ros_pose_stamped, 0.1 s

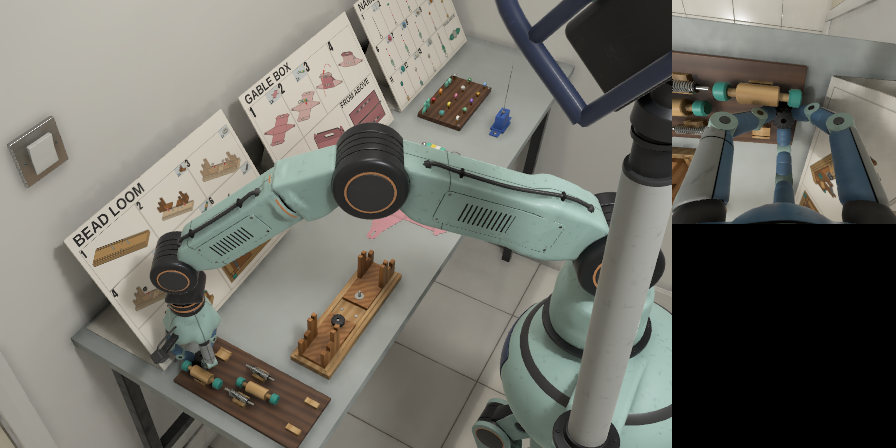R 541 320 24, 0 -1 -100, 92 -40 0, 20, tips 0 -19 146, 16 9 146, -15 9 146. Base. Camera -47 796 1070, 38 -60 -71, -85 -53 0
pose: {position: {x: 0.5414, y: 0.3197, z: 0.0245}, orientation: {x: 0.837, y: 0.547, z: -0.004, w: 0.004}}
gripper: {position: 0.0202}
thumb: {thumb_x: 0.0000, thumb_y: -0.0191, thumb_z: 0.1458}
index: {index_x: 0.0159, index_y: 0.0090, index_z: 0.1462}
middle: {middle_x: -0.0147, middle_y: 0.0085, middle_z: 0.1459}
base: {forward: 0.0000, left: 0.0000, turn_left: 0.000}

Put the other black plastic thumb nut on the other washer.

pose: {position: {x: 0.5413, y: 0.3196, z: 0.0248}, orientation: {x: 0.837, y: 0.547, z: -0.004, w: 0.004}}
gripper: {position: 0.0055}
thumb: {thumb_x: 0.0000, thumb_y: -0.0079, thumb_z: 0.1409}
index: {index_x: 0.0008, index_y: 0.0006, index_z: 0.1380}
middle: {middle_x: 0.0002, middle_y: 0.0000, middle_z: 0.1372}
